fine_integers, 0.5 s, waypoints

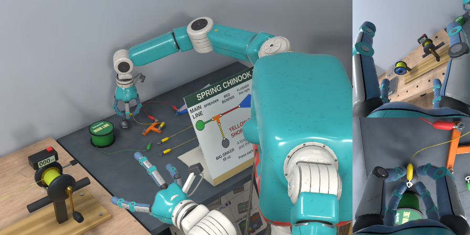R 534 -489 55, 0 0 -100, -13 99 0, 25, tips 0 -20 123, 20 0 123, 0 19 123, -20 0 123. L 394 322 431, 66 -75 -7, -74 -67 5, 126, tips 0 73 123, 73 0 123, 0 -73 123, -73 0 123. Base. Camera 278 1261 1258, 4 -82 -57, -100 -3 -3
53378,-48865,5530,2039,-31349,45,2527,0,-1970,12328,2037,0,12316,0,1897,12283,-1962,0,12269,39420,32201,43083,17962,-7574,16374,12610,0,7272,12312,7281,0,12308,0,-7281,12307,-7281,0,12308,0,0,0

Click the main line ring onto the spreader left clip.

49435,-42568,7534,5688,-33349,2281,2557,0,-1947,12339,2021,0,12265,0,1926,12258,-1969,0,12225,39372,32221,43104,17961,-7575,16377,12610,0,7274,12311,7282,0,12307,0,-7282,12307,-7282,0,12307,18,-5,0
